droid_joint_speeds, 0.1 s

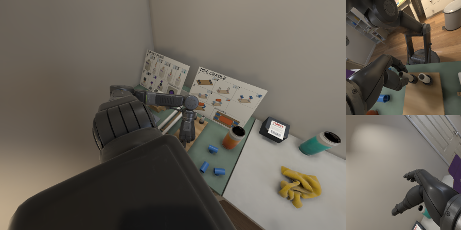R joints 43 23 1 134 26 -77 97, 479 -199 601, 66 75 0, 74 -66 15, 96, tips 15 -12 123, 21 106 124, 4 106 125, -13 107 122, -28 104 102. L joints -2 64 -18 112 96 -89 -101, 217 307 95, -2 -3 -100, 59 81 -4, 12, tips 15 -33 124, 23 -59 125, 6 -61 125, -10 -43 56, -22 -42 51. Torso joints 387. Base. Head 61 51. Camera 27 68 694, 30 55 -78, 88 -48 0

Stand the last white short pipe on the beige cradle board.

[0.00, 0.00, 0.00, 0.00, 0.00, 0.00, 0.00, 0.00, 0.000, 0.000, 0.000, 0.000, 0.000, 0.000, 0.000, 0.000, 0.000, 0.000, 0.000, 0.000, 0.000, 0.000, 0.000, -0.01, -0.02, -0.03, -0.05, -0.03, 0.02, -0.05, 1.00, 0.000, 0.011, 0.005, 0.000, 0.000, 0.000, 0.000, 0.000, 0.000, 0.000, 0.000, 0.000, 0.000, 0.000, 0.000, 0.000, 0.000, 0.000, 0.00, 0.00, 0.00]
